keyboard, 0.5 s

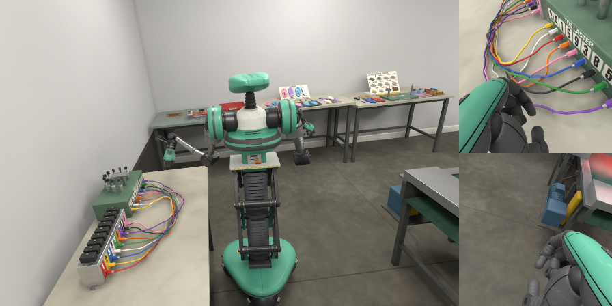R 496 733 1862, -9 94 32, 99 12 -8, 7, tips 18 31 106, 18 63 108, 6 43 74, -10 40 66, -22 39 60. L -525 821 1699, -34 94 9, -7 -12 99, 7, tips 18 -31 106, 18 -63 108, 6 -44 74, -10 -40 66, -21 -39 60. Base. Camera 1766, -4 40 91, 100 9 0

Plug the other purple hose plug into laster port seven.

L> d8 r3 w1
